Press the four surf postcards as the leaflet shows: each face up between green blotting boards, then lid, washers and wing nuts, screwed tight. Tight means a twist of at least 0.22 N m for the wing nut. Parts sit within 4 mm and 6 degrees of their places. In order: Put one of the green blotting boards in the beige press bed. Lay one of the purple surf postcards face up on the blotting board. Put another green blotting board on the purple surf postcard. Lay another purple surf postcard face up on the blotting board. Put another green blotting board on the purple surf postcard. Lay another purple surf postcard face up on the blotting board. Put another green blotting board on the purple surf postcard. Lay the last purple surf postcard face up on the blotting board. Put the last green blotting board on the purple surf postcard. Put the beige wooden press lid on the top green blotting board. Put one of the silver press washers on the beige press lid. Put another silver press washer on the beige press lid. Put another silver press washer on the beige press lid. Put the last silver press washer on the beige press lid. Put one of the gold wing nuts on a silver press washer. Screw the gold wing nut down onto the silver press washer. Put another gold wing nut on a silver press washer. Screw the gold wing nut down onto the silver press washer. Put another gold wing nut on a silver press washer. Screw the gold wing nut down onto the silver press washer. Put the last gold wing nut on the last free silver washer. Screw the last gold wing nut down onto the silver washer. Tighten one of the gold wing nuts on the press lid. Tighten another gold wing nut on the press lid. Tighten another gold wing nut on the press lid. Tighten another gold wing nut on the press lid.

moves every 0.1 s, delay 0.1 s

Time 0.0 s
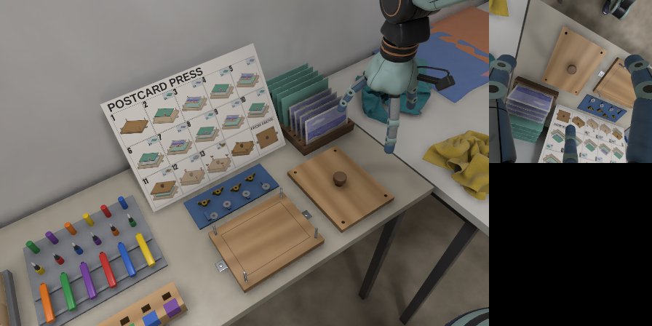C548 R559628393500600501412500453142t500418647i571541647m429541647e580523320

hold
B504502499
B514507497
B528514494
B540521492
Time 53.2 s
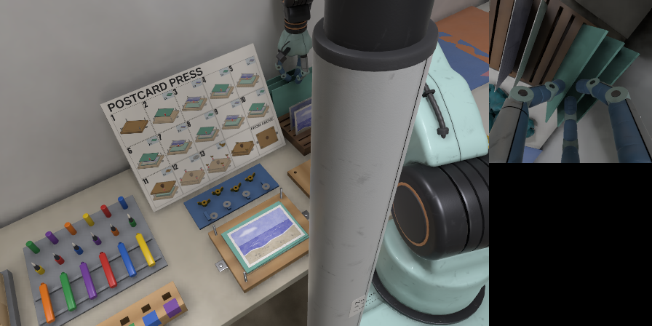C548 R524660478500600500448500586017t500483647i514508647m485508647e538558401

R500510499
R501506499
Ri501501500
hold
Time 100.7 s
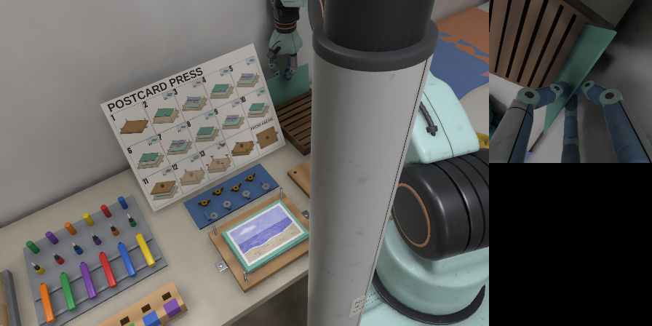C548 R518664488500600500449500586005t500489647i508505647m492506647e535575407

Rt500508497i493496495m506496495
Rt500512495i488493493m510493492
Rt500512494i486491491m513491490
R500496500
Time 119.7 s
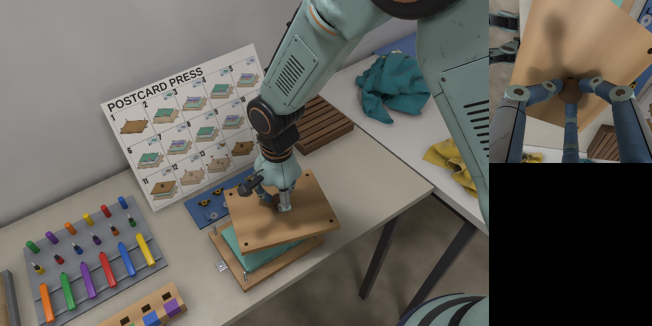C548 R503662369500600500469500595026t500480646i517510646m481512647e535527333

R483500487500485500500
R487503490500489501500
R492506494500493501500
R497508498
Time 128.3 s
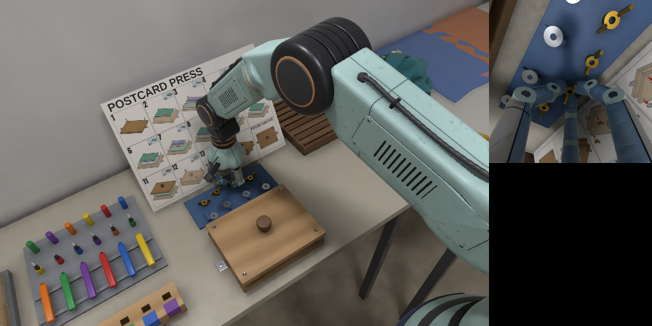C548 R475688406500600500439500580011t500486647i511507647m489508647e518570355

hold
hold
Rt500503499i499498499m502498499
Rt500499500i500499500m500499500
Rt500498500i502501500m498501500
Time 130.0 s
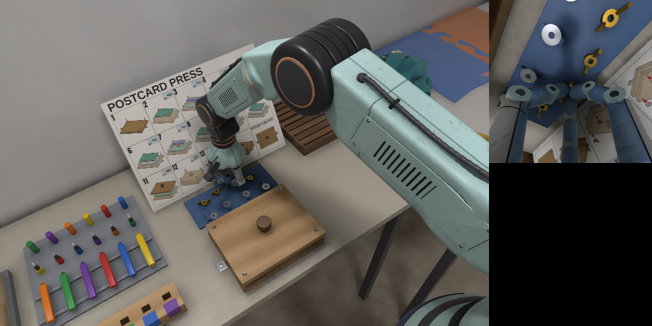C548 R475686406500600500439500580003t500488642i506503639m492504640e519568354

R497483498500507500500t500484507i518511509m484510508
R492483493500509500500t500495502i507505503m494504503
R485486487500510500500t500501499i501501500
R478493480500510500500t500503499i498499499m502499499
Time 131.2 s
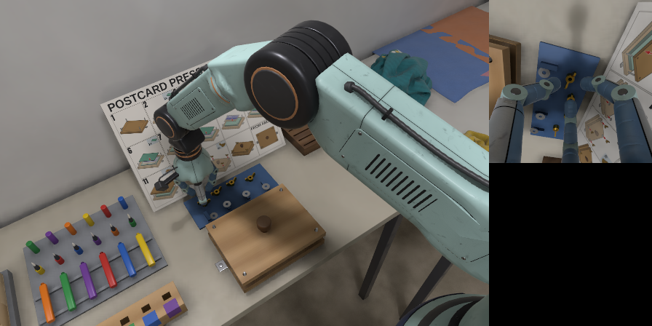C548 R457679390501600500474500596031t500477647i520512647m480512647e510565345

hold
R500505500t500501500i499499500
R500509500t500506498i492495497m507496497
R500513501t500503500i498499500m502498500
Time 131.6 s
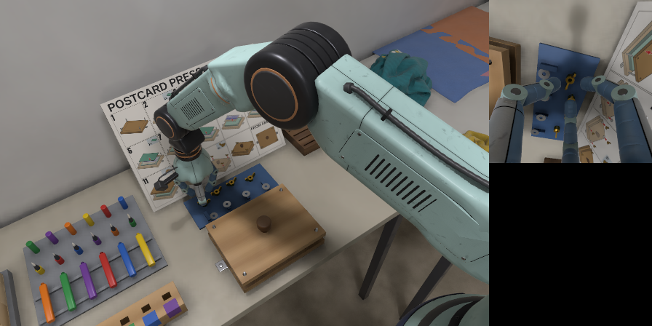C548 R458680390500600500474501596030t500477647i520512647m480512647e510565345

R500515501t500507497i491495496m509495496
R500514501t500499501i501501501m498501501
R500511500i502501501m498501501
R501509500
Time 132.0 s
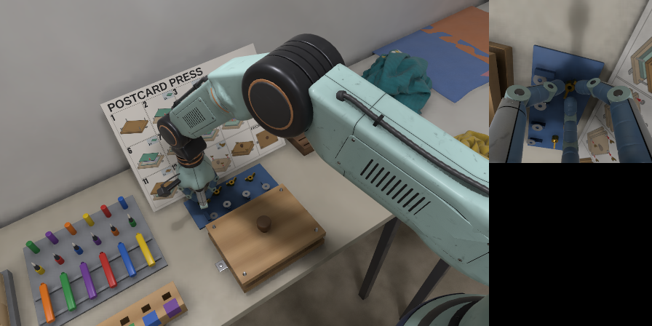C548 R458686391500600499474501596019t500482646i514508645m485509645e509570346

R500507500
R500504500m499501501
hold
Rt500498501i502501501
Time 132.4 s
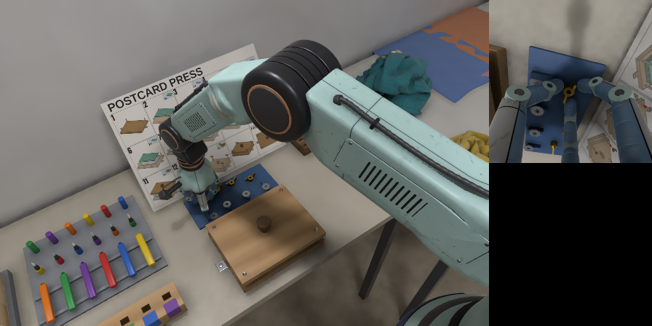C548 R458688391500600500474500596022t500481646i517509646m483510646e509571346

Rm499501501
Rt500504501i497498501m503498501
hold
Rt500505500i496498500m504498500
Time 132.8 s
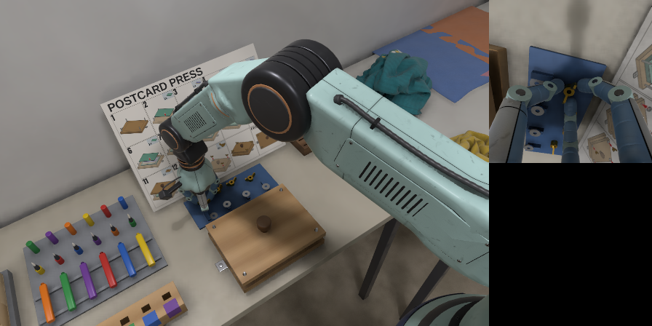C548 R458688391500600500474500596019t500483647i515509647m484509647e509571346

Rt500506500i495497500m505497500
Rt500504500i495497500m505497500
Rt500501500i500499500m505497500
Rt500500499i501500499m506496499
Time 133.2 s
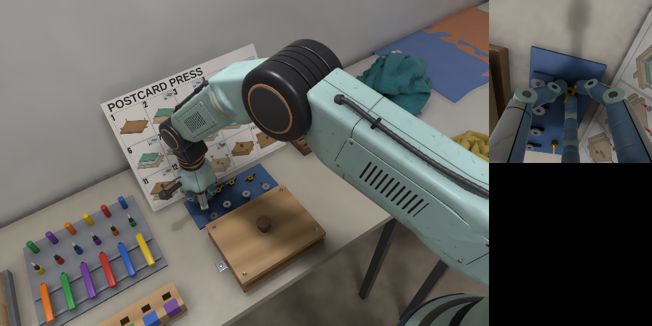C548 R458688391500600499473501596013t500486648i512507647m487508648e509571346

R500504500t500505498i496497498m504497498
Rt500507497i493496497m504497497
R499501500i493495497m502498498
R499498501
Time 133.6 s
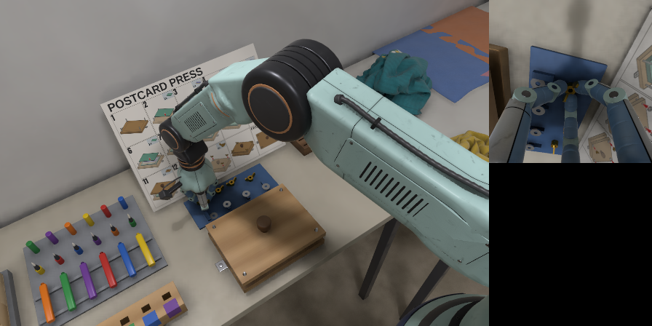C548 R458688391500600499473501596011t500486647i512508647m490507647e509571346

R497497504i495495498
R494497507
R493500508
R493501507
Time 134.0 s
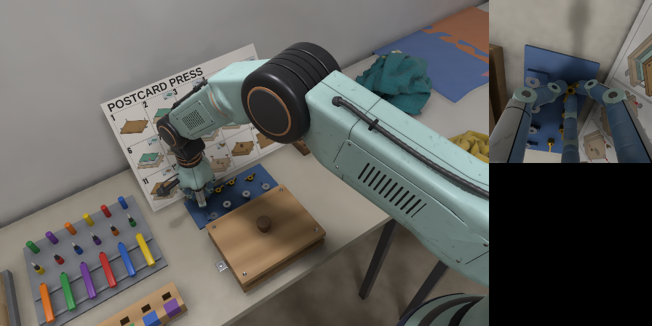C548 R456687393500600500473501596011t500486647i512508647m489507647e508572346

R496503504i495494497
R498503502501500501500
R500503500
hold
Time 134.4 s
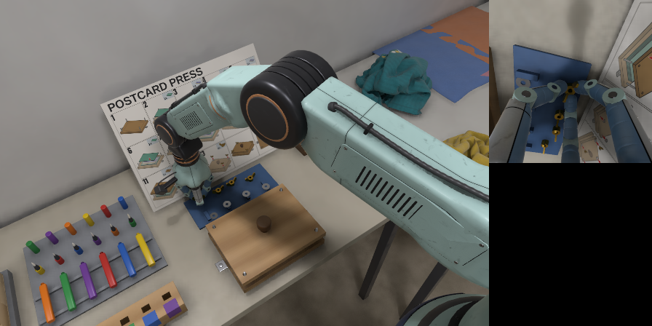C548 R454688394500600500473500596011t500486647i511507647m489506647e508575347

hold
Rt500503499i498497498m502499499
Rt500501500i499500500m501500500
Rt500498500i502501500m498501500
Rt500495500i504502500m496502500
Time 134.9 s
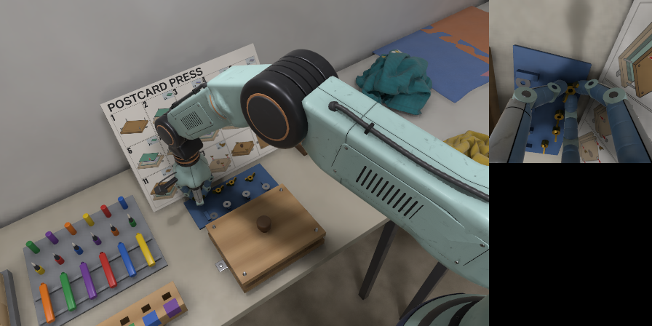C548 R455688394500600500473500596012t500486647i512508647m489507647e508575347

R500502500t500489500i509504500m491505500
Rt500489500i510504500m492504500
Rt500491500i509504500
Rt500495499m496502500
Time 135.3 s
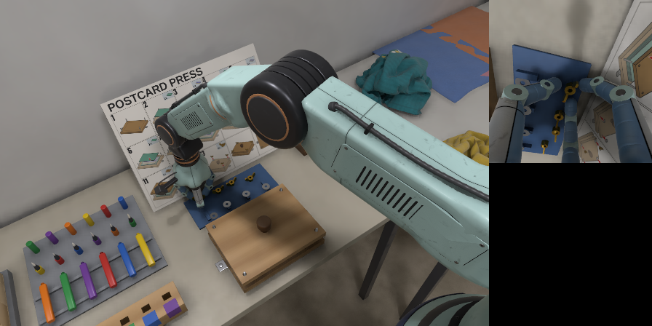C548 R455688394500600500473500596031t500475647i520512647m481511646e508575347

Rm497501500
Rt500500499i501500499m500499499
R500499500t500510497i488493495m512493495
R500497500t500522491i475485486m525486485
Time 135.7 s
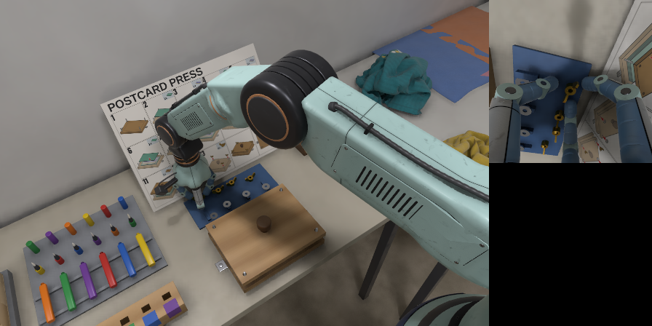C548 R455688394500600500473500596033t500474646i522513646m481511646e508575347

R500493500t500530484i465480475m534481474
R500490500t500521489i475486482m522487482
R500485499500490500500t500486507i514510508m484510509
R502481497500473500500
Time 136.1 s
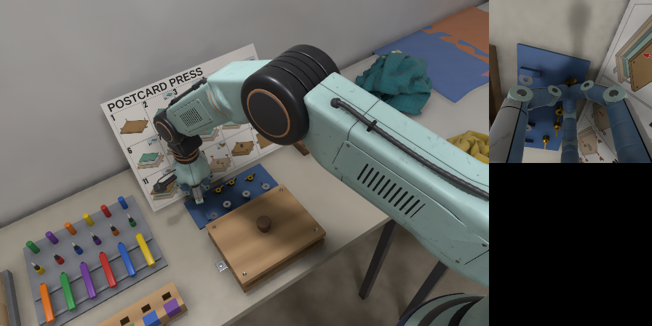C548 R455685394500600500472500596000t500491640i506501638m496501638e508573347

R506479491500461500500
R512478483500456500500t500496501
R517481478499456499500
R518484476499456499500
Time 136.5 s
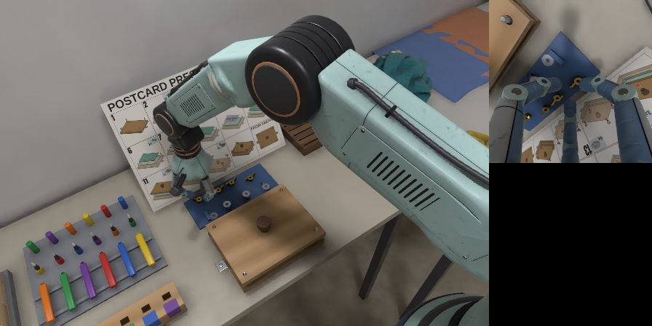C548 R458676389499600501424499565029t500478646i520511646m481511646e511563344

R515489479500457500500t500499501i500500501
R511493486500457500500
R506496492499467499500
R502499497499483499500
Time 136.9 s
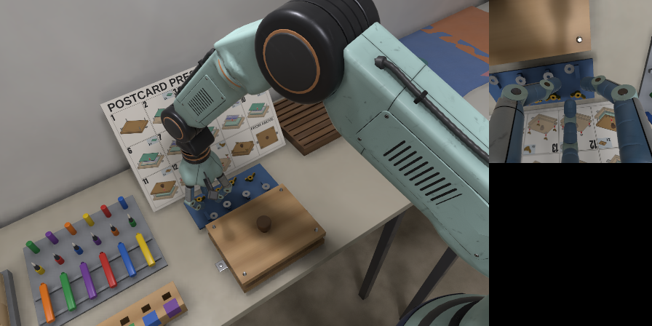C548 R464671381499600501400499507030t500477647i520511647m480511646e514551340

hold
hold
hold
R500500500t500503500m500500501
Rt500514500i497500503m500500504
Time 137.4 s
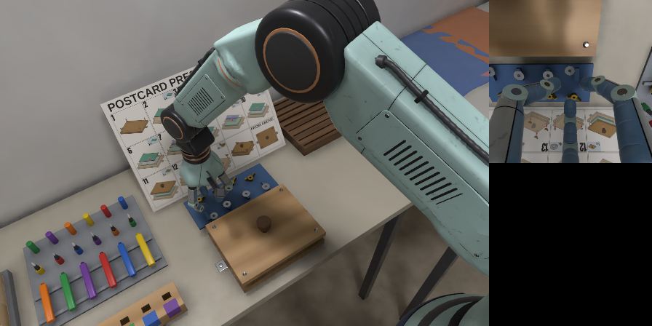C548 R464671381500600500400500498030t500477647i520511647m480511646e514551340

Rt500534496i496501507m503498507
Rt500545488i495502508m503498508
Rt500540484i494500504m505497504
hold
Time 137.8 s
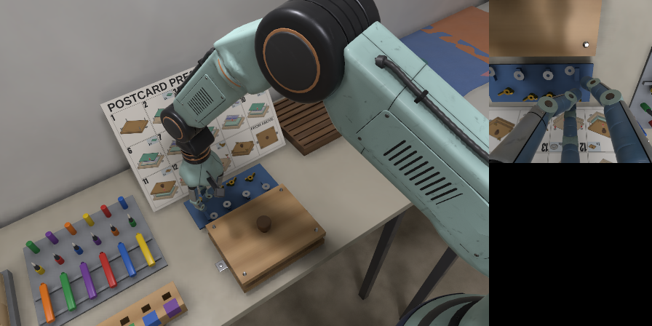C548 R464671381500600500400500498028t500522638i517514655m481510656e514551340

Ri496498500m504498500
Rt500502498i497498499m503498499
Rt500497502i495496493m510494491
Rt500480512i497495477m504498476
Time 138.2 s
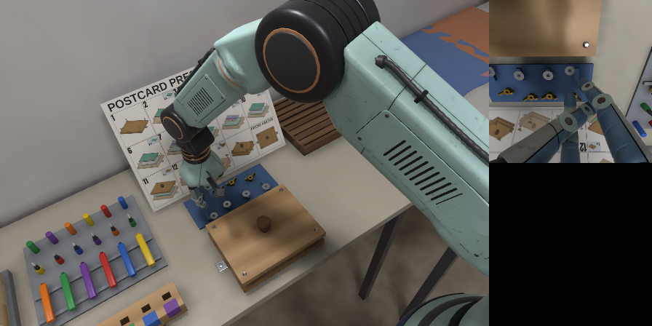C548 R464671381500600500400500498023t500531632i510510653m488506653e514551340

Rt500476513i503498461m497503461
Rt500474512i510502462m491506466
Rt500480509i506504477
Ri502503487m499503487
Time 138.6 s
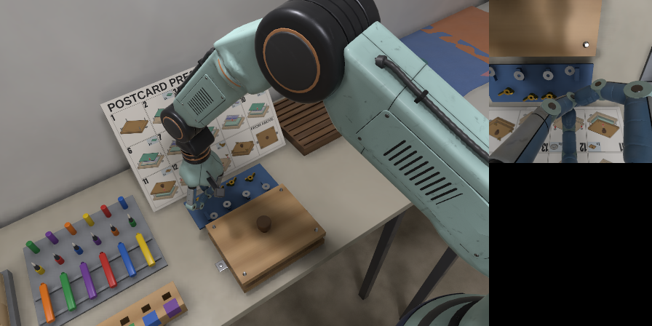C548 R464671381500600500400500498011t500509644i514507615m486507616e514551340

Rt500495501i502502496m498502495
hold
R500501500
R500503500498500499500
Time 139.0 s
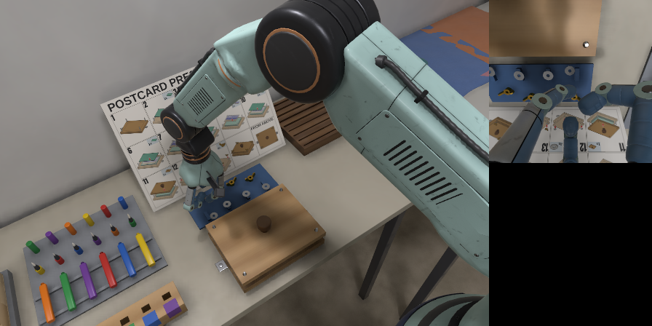C548 R464671381500600500400500498009t500500646i517510608m484510609e514551340

R500507501495500497500
R499513502492500495500
R499518502490500494500
R499521503488500493500
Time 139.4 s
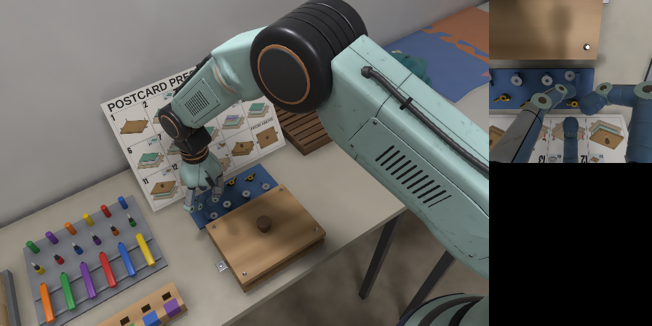C548 R464675381506599491400505498010t500500647i517510608m484510609e512556342

R499521503487500492500
R499519502488500493500
R500515501492500495500
R501512500495500497500
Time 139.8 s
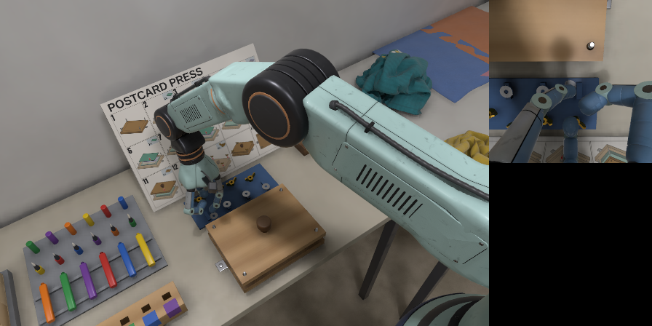C548 R464684382516595474401516496010t500500647i517510608m484510609e509575348

R500510500
R500509500
R501506501
R504503503
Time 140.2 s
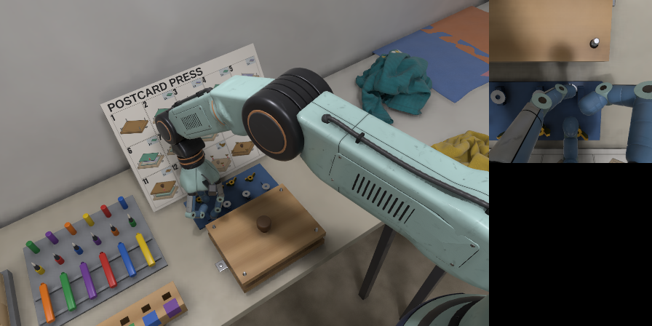C548 R464688381518594471402517496010t500500646i517510608m484510609e508584349

R507501503
R507501504t500499501
R505500503
hold
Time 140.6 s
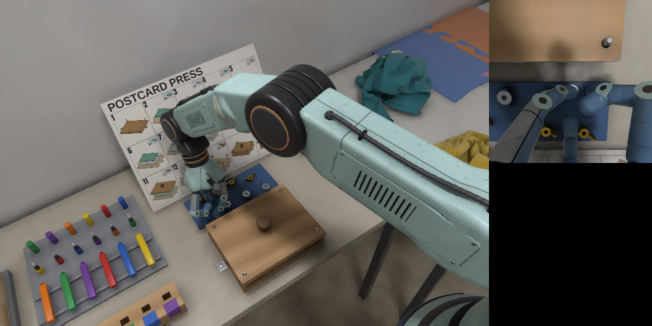C548 R467688383518594471402517496011t500502646i517510608m484510609e509583350

R501497500t500498502
R500494500
R500487500t500499500
R500479500t500500499
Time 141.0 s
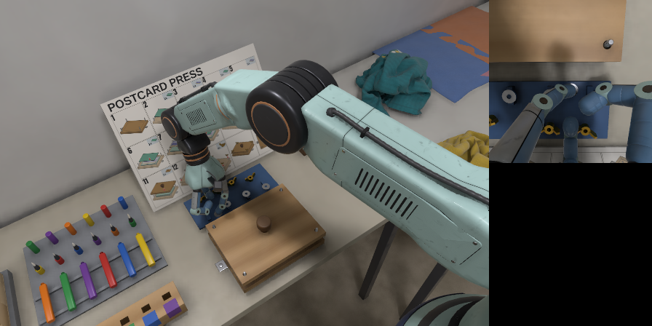C548 R467686383518594471402517496010t500499648i517510608m484510609e509581350

R500473500t500501499
R500471500
R500475500
R500483500
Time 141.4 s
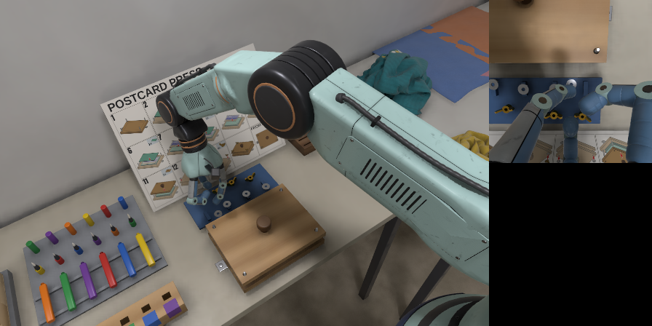C548 R467673383517594471402517496010t500500647i517510608m484510609e511571349

R500491500
hold
hold
hold
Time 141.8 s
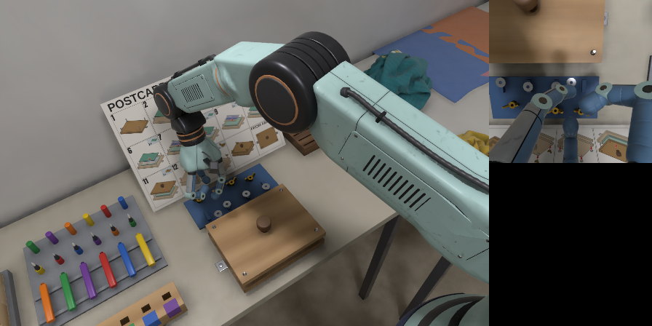C548 R467671383518594471402517496010t500500647i517510608m484510609e511570348

Rt500496502i500500504m499500504
Rt500476507i508505521m492505521
Rt500447507i529516536m471516536
Rt500437501i543525532m457525532
Rt500447495i544526516m455526516
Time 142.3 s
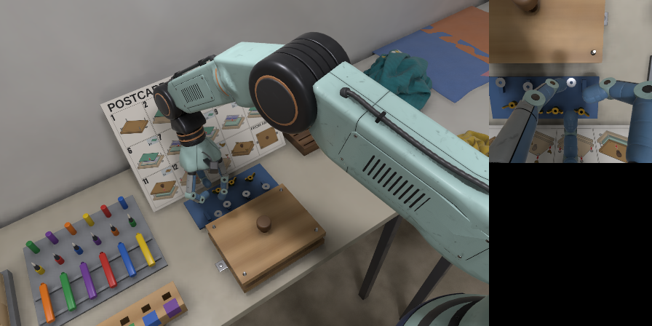C548 R467671383518594471402517496060t500463655i534519639m467519639e511570348

Rt500467492
Ri513508498
Ri504502499
hold
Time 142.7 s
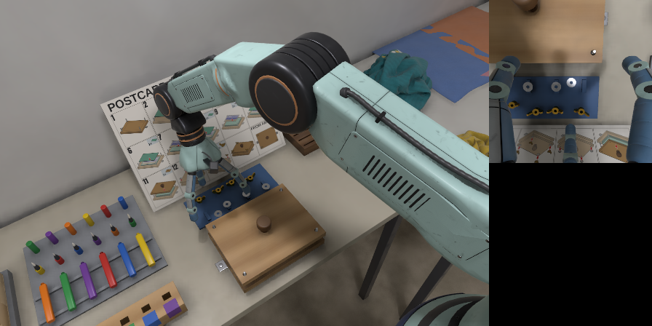C548 R467671383518594471402517496142t500420648i569540647m430541647e511570348

Rt500512500i490494500m510494500
R501500500502500501500t500514500
R502501501504500502500i490494500m508495499
R502500501504500503500t500506499i491494499m508495499
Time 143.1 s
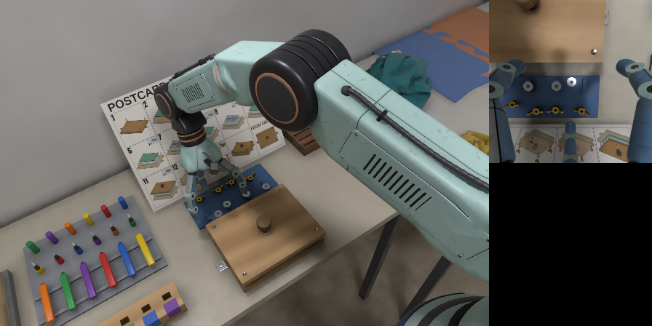C548 R468671383517595473401516496124t500431647i561535647m439535647e511569348

R502500501504500503500t500504500i490494500m509495500
R502501501504500502500t500505500i490494500m510495500
R502501501504500502500t500506500i489494500m510494500
R503501502504500502500t500507500i490494500m510494500
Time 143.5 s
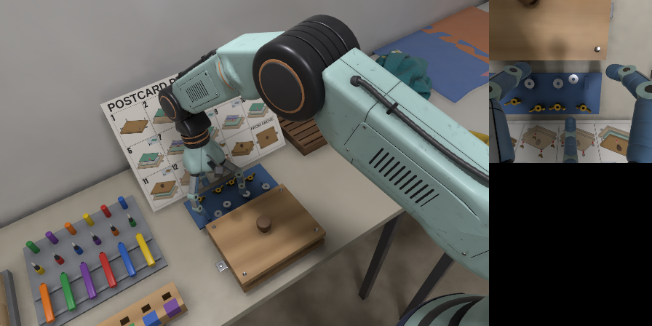C548 R468672384513597479401513497103t500437647i549528647m449530647e513564347

R504501503504500503500t500508500i490494499m510494500
R504502503504500503500t500508500i489494495m510494498
R504502503504500502500t500508500i490494491m510494493
R504502503504500502500t500508500i488493488m510494489
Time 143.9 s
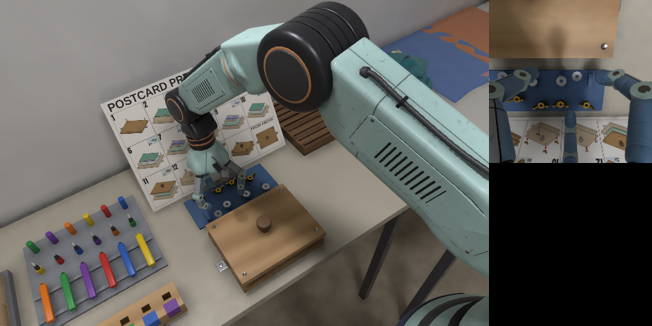C548 R470673385509598485400509498077t500447647i536521644m461522646e514560346

R504502503504500502500t500511497i490494491m511494489
R504502503504500502500t500512492i491495495m510494492
R504501503504500503500t500512489i492495498m509495496
R503501502504500503500t500512489i495497499m508495498
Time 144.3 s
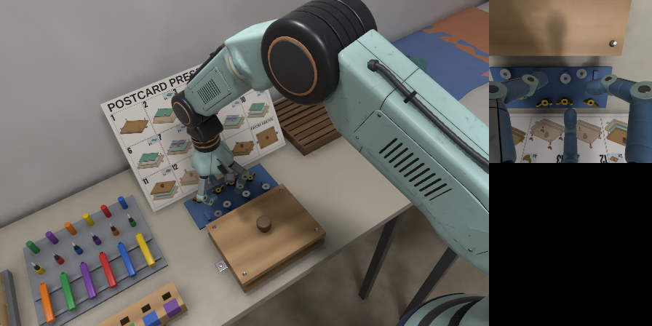C548 R471673387506599490400506498047t500461641i524513633m475514633e516557346

R502501501504500502500t500510494i495498500m505497500
R502501501504500502500t500508497i497499500m504498500
R502501501504500502500t500506499i498499500
R502501501504500503500t500505500
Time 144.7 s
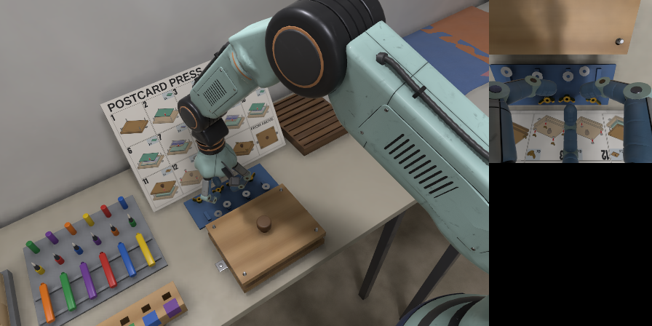C548 R472674388502600496400502498030t500473633i518511633m481511633e517553345

R501502501503500502500t500504500
R501505501t500504499i498499499m502499499
R500511500t500505498i495497497m505497497
R499516500t500501499i498499499m502499499
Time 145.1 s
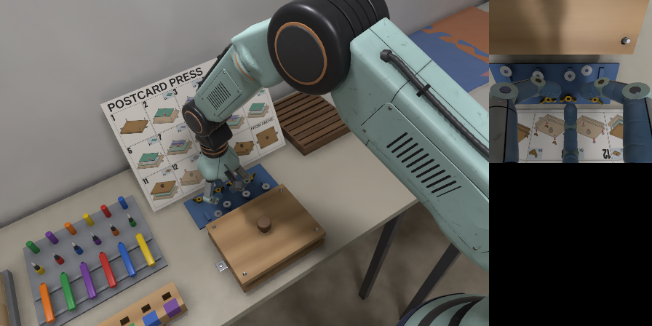C548 R473676388500600500400500498022t500480632i516509632m484509632e517553345

R500517500t500500501i502501501m498501501
R500513500
R500507500
hold
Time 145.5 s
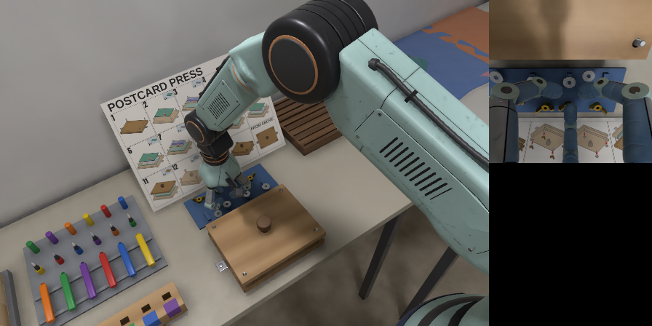C548 R472682388500600500400500498025t500480633i517510632m482510632e516557346

hold
hold
R501506500500498500500
R502511500500496500500
R502514500500496500500
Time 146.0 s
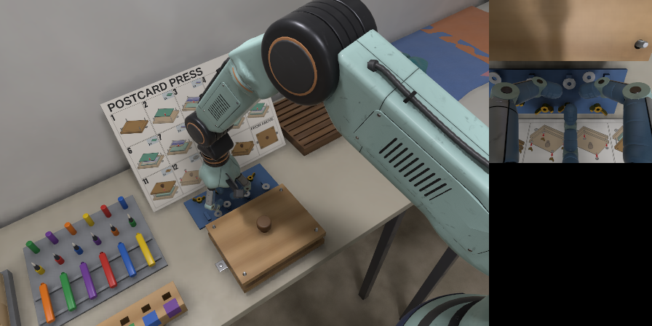C548 R473684388500600500400500496025t500480633i518510632m482510632e515558347

R501514499500496500500
R501512499
R500509500
R500505500
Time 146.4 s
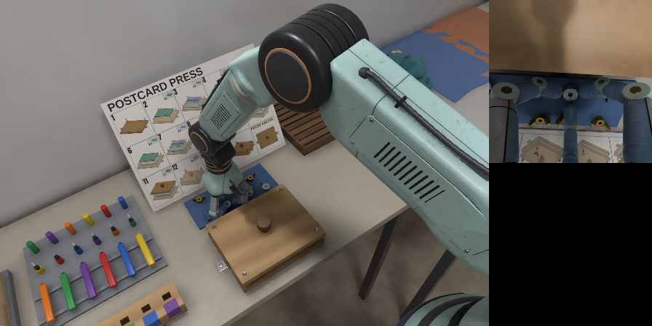C548 R473689388500600500400500492025t500480633i518510632m482510632e515561347

hold
hold
Rt500505500i496498500m504498501
hold
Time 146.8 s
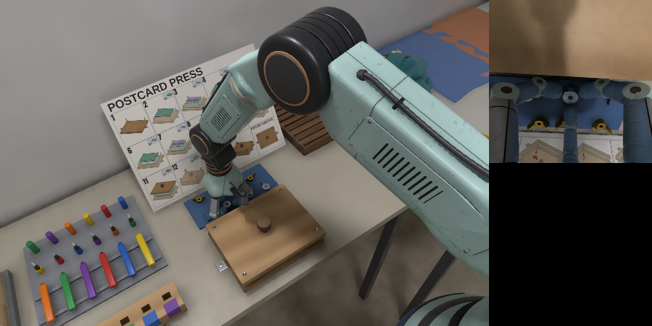C548 R473690388500600500400500492025t500480633i518510632m482510632e514562348

Rt500505500i496497500
Rt500504500i496497500m504498500
R500501500t500504500i496497500m504498500
Rt500502500i498499500m502499500
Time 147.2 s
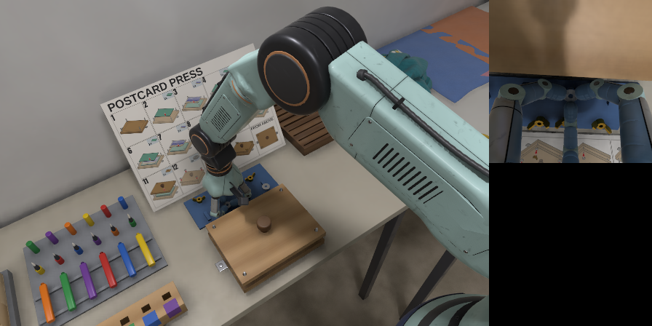C548 R473690388500600500400500492014t500486633i513507633m487508633e514562348

Rt500501498i497499498m503498498
Rt500503497i495497496m505497496
R500500500
R500496500t500503498
R500491500
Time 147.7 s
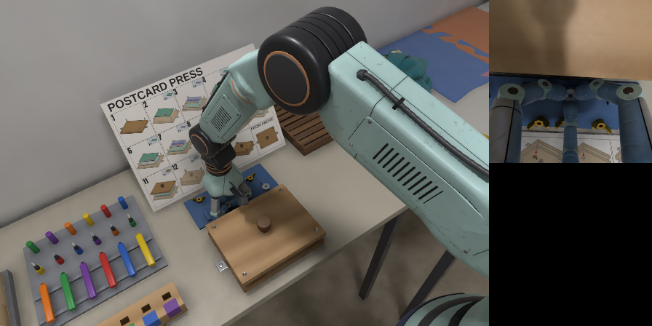C548 R473690388500600500400500492014t500486633i513507633m487508632e514562348

R500486500
R500479500
R500471499
R502471492
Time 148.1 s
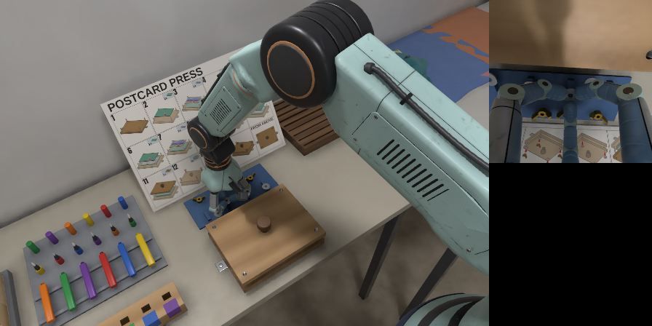C548 R473682387500600500400500492014t500486633i513507633m487508632e517555345

R504478482
R506487471
R509494459
R511497452
